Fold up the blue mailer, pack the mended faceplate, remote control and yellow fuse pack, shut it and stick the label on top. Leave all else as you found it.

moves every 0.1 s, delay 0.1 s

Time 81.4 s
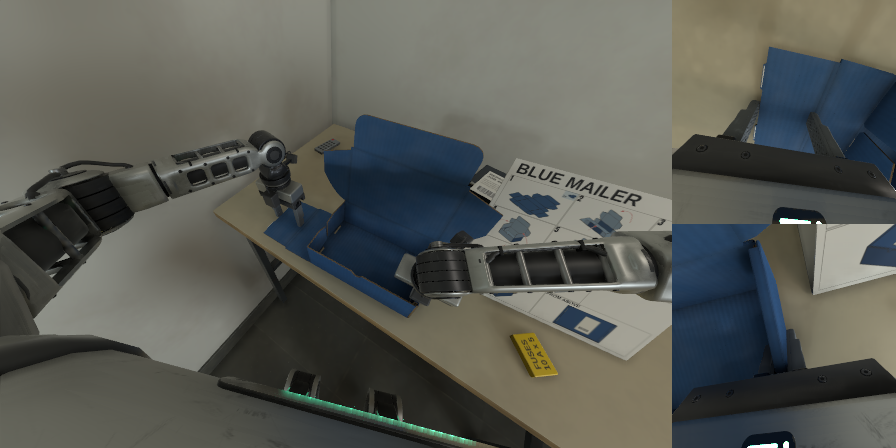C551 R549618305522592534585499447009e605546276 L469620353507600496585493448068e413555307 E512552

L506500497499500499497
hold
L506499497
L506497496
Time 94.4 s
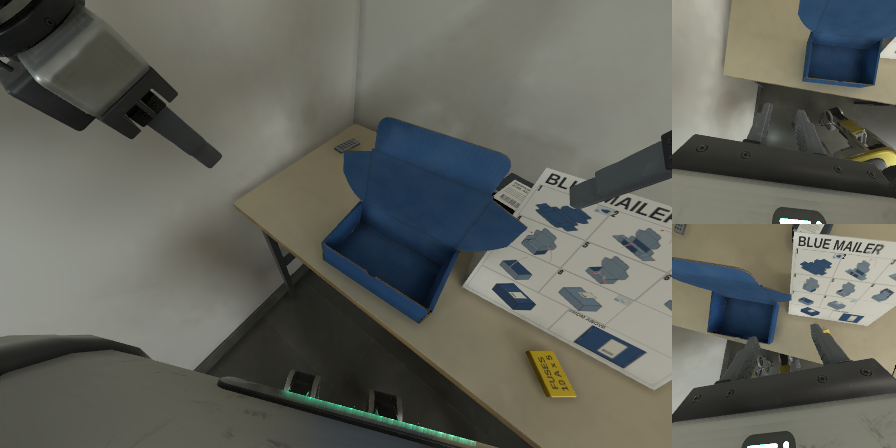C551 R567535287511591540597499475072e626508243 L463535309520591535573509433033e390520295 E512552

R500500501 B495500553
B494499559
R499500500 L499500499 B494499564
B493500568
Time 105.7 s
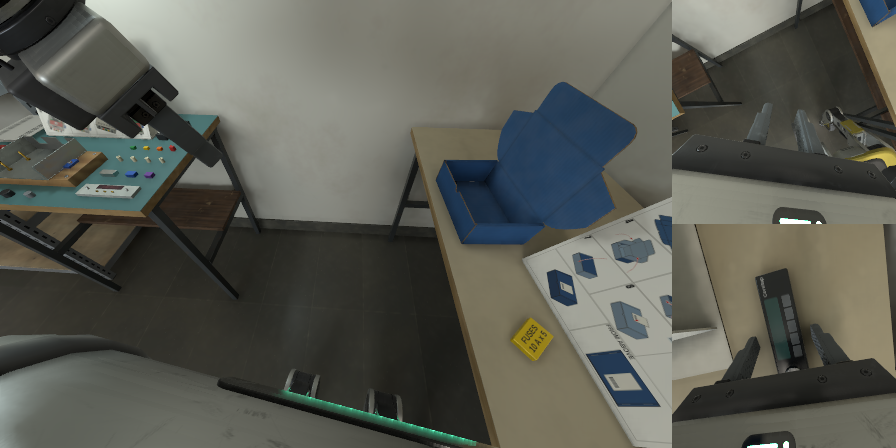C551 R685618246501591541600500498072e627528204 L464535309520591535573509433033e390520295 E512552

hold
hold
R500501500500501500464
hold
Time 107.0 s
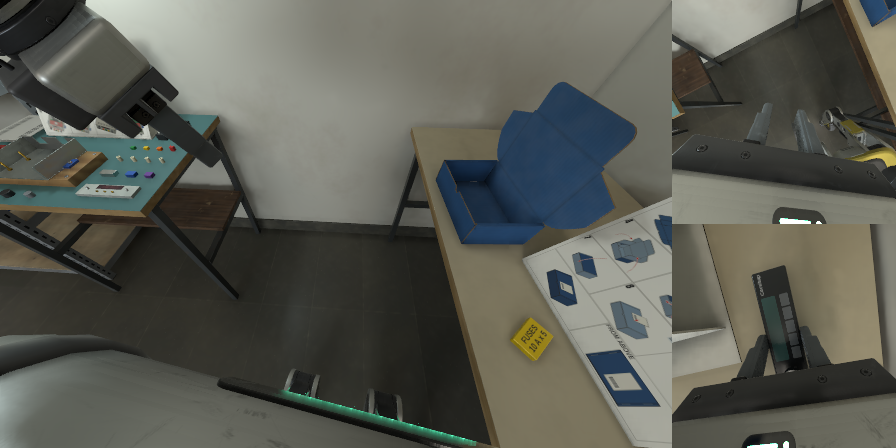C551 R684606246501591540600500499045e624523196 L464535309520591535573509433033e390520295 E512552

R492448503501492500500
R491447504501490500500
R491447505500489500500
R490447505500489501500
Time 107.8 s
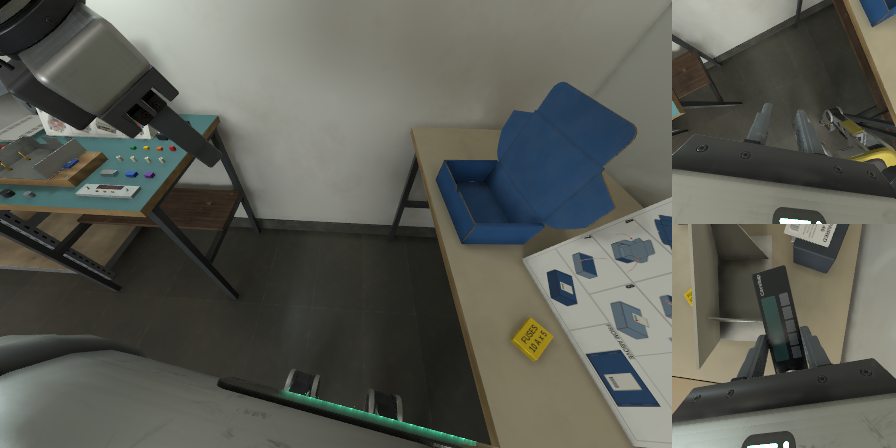C551 R677563249490591539597499526045e621516189 L464535309520591535573510433033e390520295 E512552

R480453515500491500500
R474460522500492500500
R469467528500493500500
R465477534501496500500
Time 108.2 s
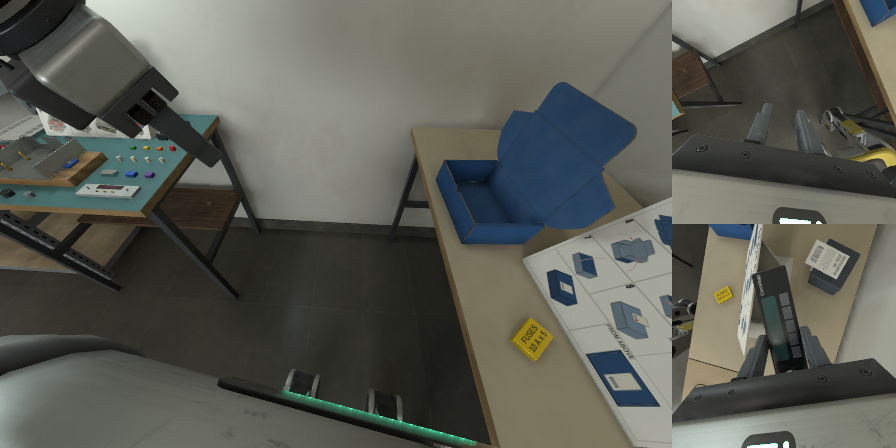C551 R667540256485592537592499540045e623515194 L464535309520591535573510433033e390520295 E512552

R463486537501498500500
R462493538
R462498539501500500500
R462501539501501500500
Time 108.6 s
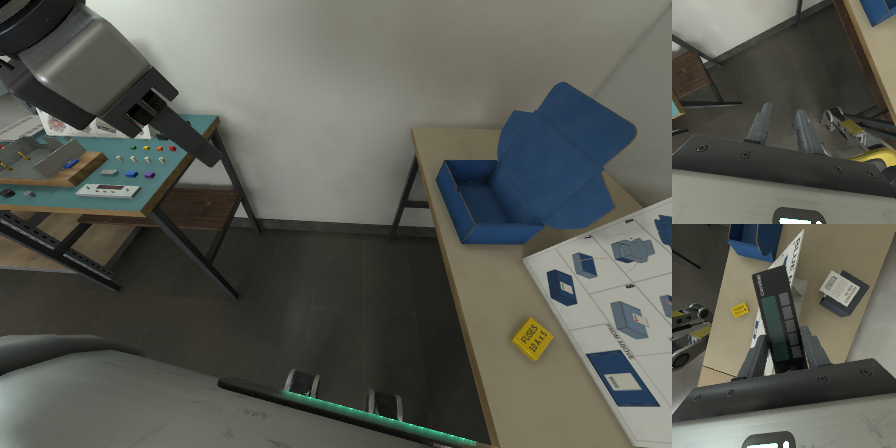C551 R653535270484592537591498542045e624516197 L464535309520591535573510433033e390520295 E512552

R462501539
R462501539501501500500
R462501539
R462501539500501500500
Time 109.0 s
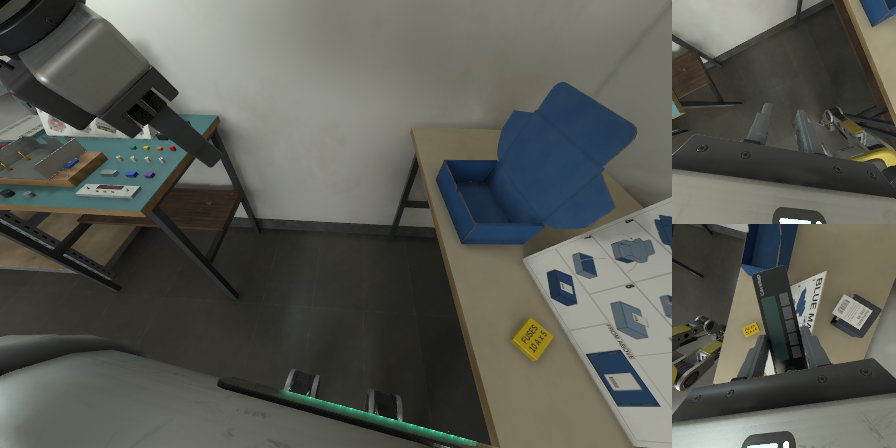C551 R634536290486591538591497541045e629522210 L464535309520591535573510433033e390520295 E512552

R462501539500501500500e506517543
R462501539501501500500e502513544
R462501539501501500500e499511546
R463502539500502500500
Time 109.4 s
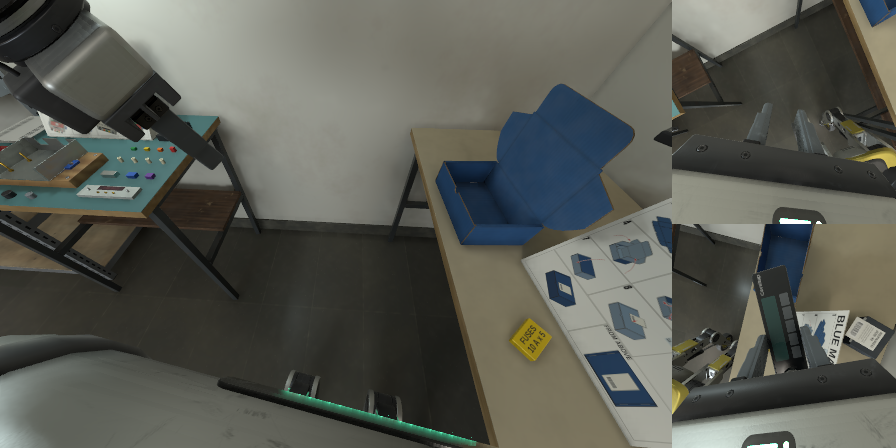C551 R617537307486591539592497539045e630529230 L464536309520591535573510433033e390521295 E512552

R463503539500502500500
R465508540501502500500
R469514541501503499500
R475522541501505499500
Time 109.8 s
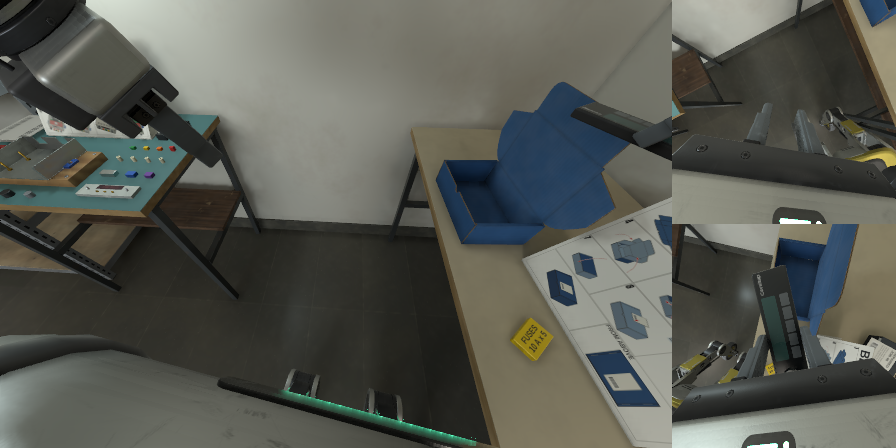C551 R604538322488591539593497537045e627531246 L464535309520591535573510433033e390520295 E512552

R480530539501507499500
R488537536500508500500
R496541533500508500500
R502546529501509499500
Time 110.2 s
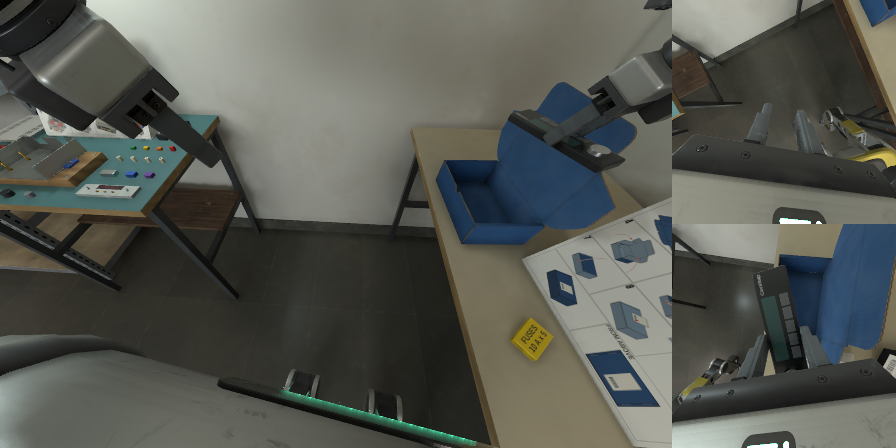C551 R595553341493591540596496526045e619538261 L464535309520591535573510433033e390520295 E512552

R506548526501510499500
R508548525501510499500
R509548525501509499500
R509548523500509499500e488513510
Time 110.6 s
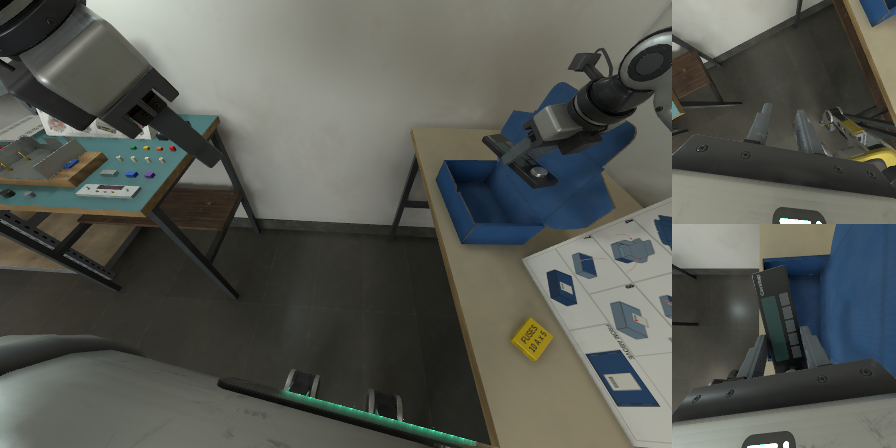C551 R597573353500591541599494512045e614546265 L464535309520591535573510433033e390520295 E512552

R509545522500509499500
R508537518501508499500
R506529513501506500500
R505516507
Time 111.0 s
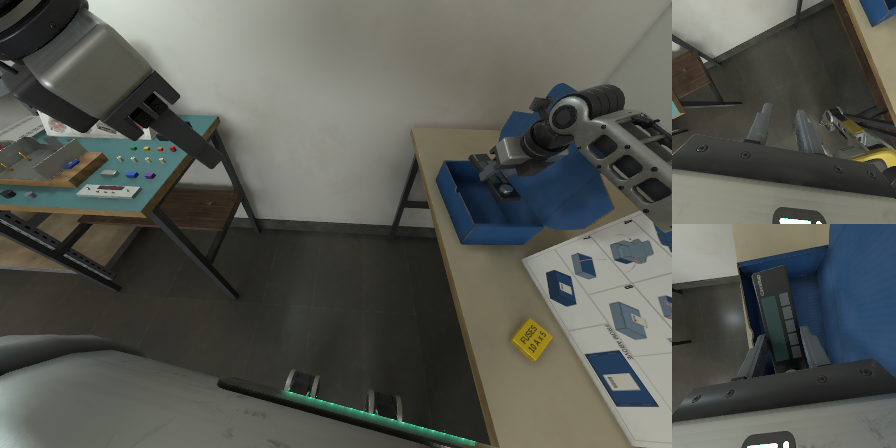C551 R599591362506591541600493500045e609551270 L464535309520591535573509433033e390520295 E512552

R502506502500501500500
hold
hold
hold
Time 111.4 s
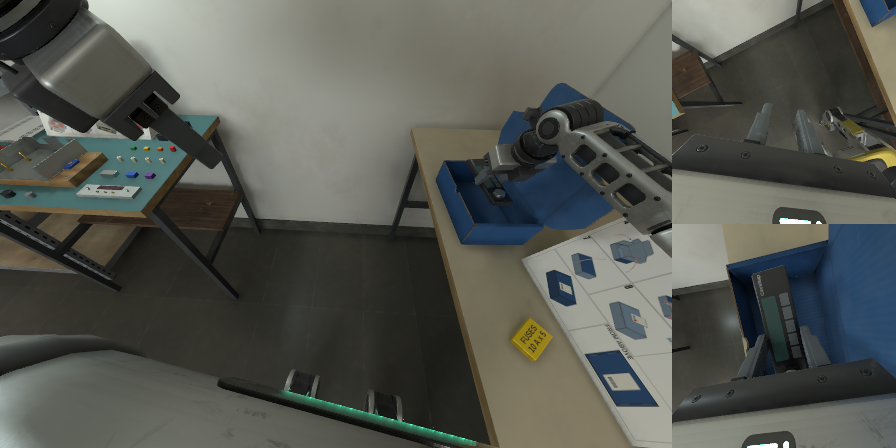C551 R600594363507591541600493498045e608551270 L464535309520591535573509433033e390520295 E512552

hold
R501499499
hold
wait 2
R509509500
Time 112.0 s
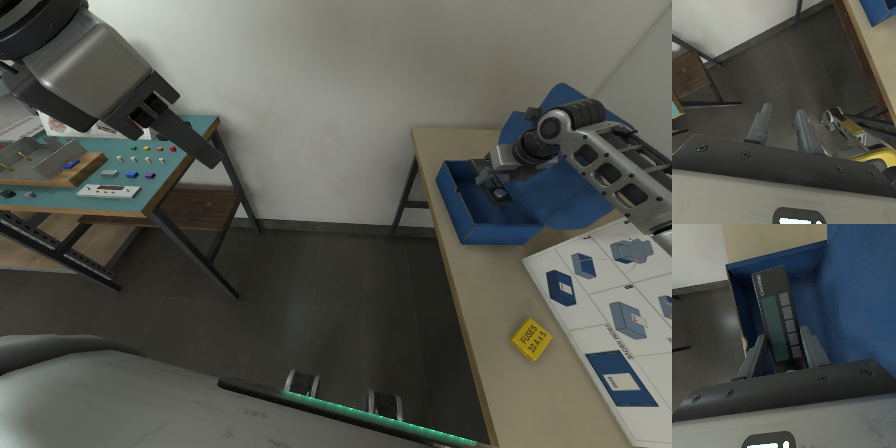C551 R600594363507591541600493498045e608551270 L464535309520591535573509433033e390520295 E512552

R517519499
R521526499
R519528500
R512530500
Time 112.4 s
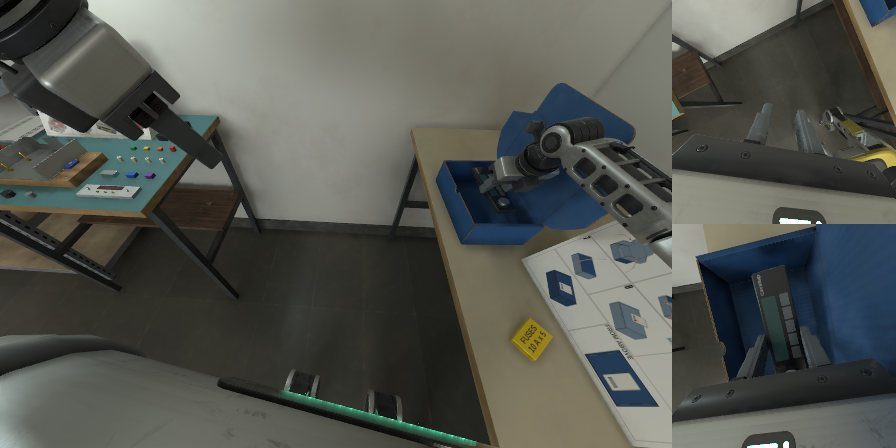C551 R608604363507591541600494498045e608554269 L464535309520591535573509433033e390520295 E512552

R506529500
R503524499
R501518500
R500514500
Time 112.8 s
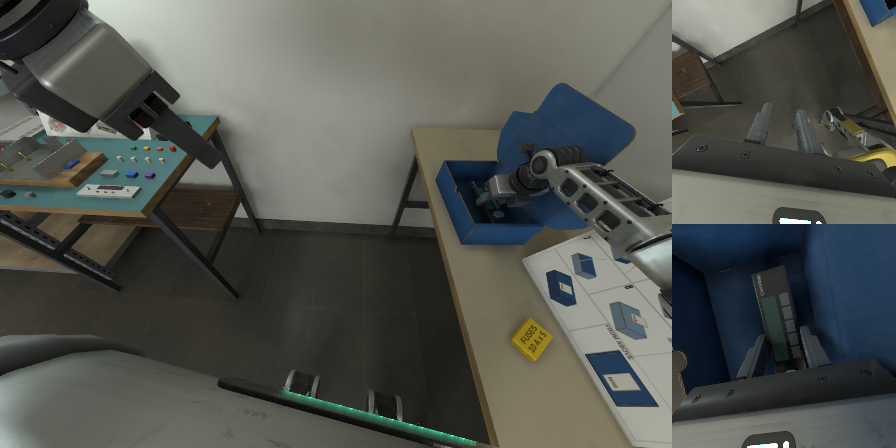C551 R610615363507591541600493498045e606558269 L464535309520591535573509433033e390520295 E512552

R500510500
R500505499
R500502500500500500510
R500501500500500500507
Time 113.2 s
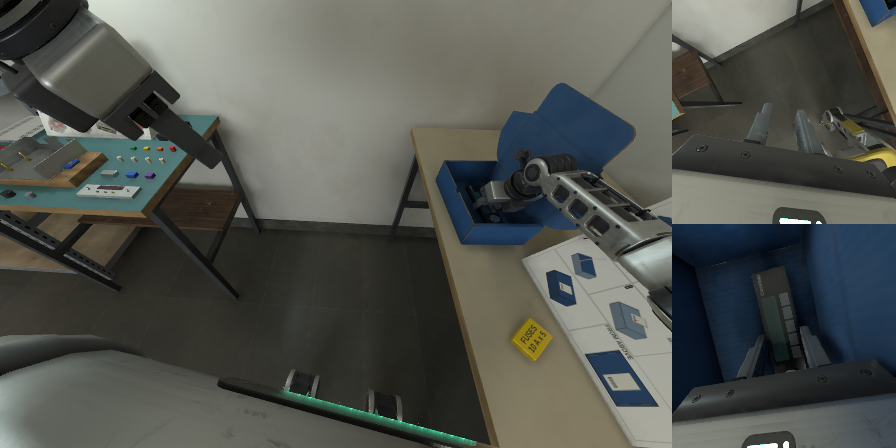C551 R610618363507591541600493498051e605559269 L464535309520591535573509433033e390520295 E512552

hold
hold
hold
hold
R500489500
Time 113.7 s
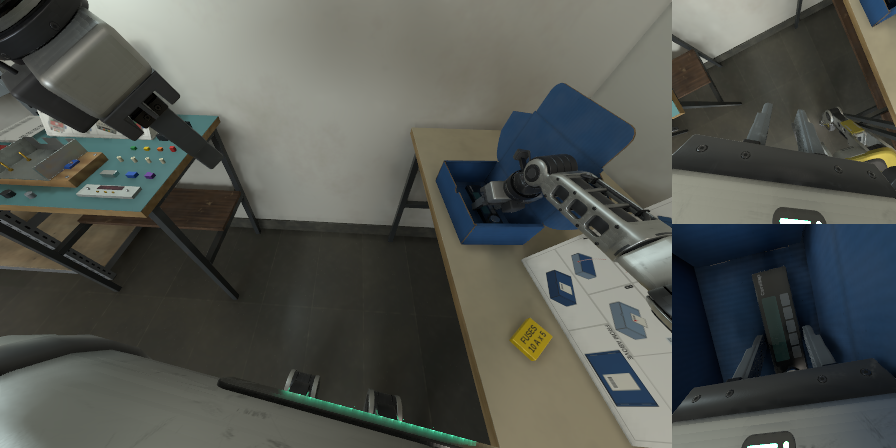C551 R610618363507591541600493498052e605559269 L464535309520591535573509433033e390520295 E512552

R499478500
R493469500500500500503
R486464500500500500506e508486501
R480458497
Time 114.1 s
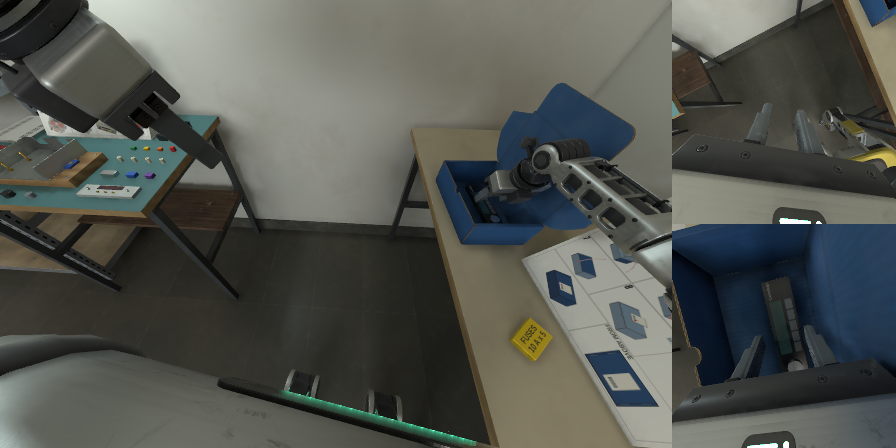C551 R607606363507591541600493498058e608555268 L464535309520591535573509433033e390520295 E512552

R477456492499499499500
R478460481497496499500
R480465469496494499500
R481468462496493498500
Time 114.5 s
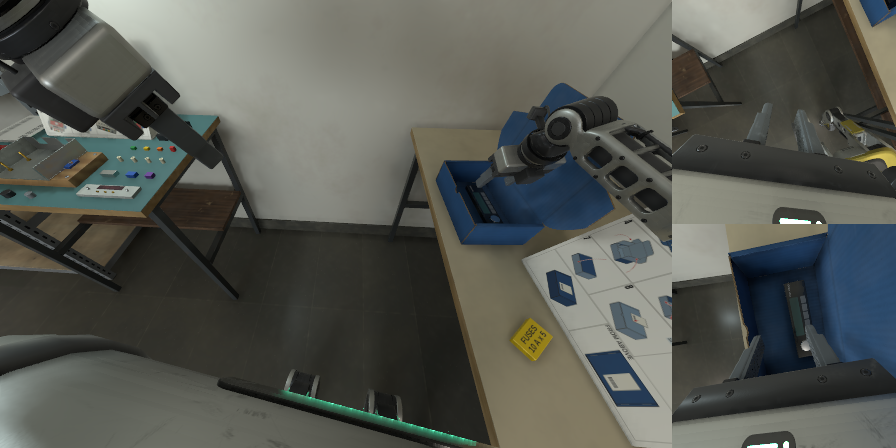C551 R597588355506592539600492503058e613550265 L464535309520591535573509433033e390520295 E512552

R482469459496492498503
R482470459495492498500
R482470459495492498500
R482470459495492499500
